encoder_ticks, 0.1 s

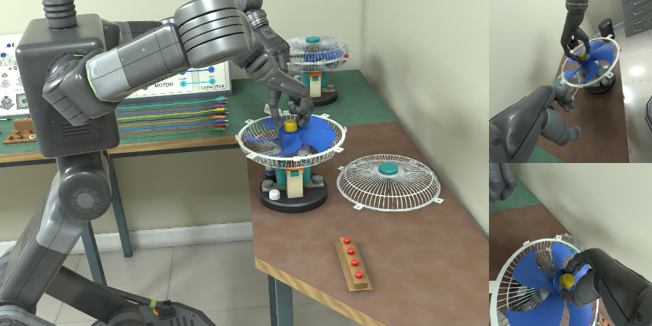R joints 123 40 -122 120 -114 62 -92, 463 -141 201, -1 0 -100, 100 1 -1, 33, tips 15 23 124, 24 71 125, 6 70 126, -10 40 66, -22 39 59. L joints 75 38 -57 97 88 -77 -14, 489 94 228, 0 0 -100, -37 93 0, 37, tips 15 -21 124, 24 -72 125, 6 -73 125, -10 -40 66, -21 -39 60. Torso joints 314. Camera 110 -1194 688, 19 86 -47, 96 -26 -7
3444,2498,654,3418,752,2752,996,33,15,23,124,24,71,125,6,70,126,-10,40,66,-22,39,59,2901,2475,1395,3151,3047,1170,1890,37,15,-21,124,24,-72,125,6,-73,125,-10,-40,66,-21,-39,60,314

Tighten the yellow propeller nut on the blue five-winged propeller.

3445,2571,632,3397,817,2569,661,33,14,23,124,24,71,125,6,70,126,-10,40,66,-21,39,60,2900,2475,1395,3150,3046,1171,1889,37,15,-20,124,23,-71,125,6,-73,125,-10,-40,66,-21,-39,60,315
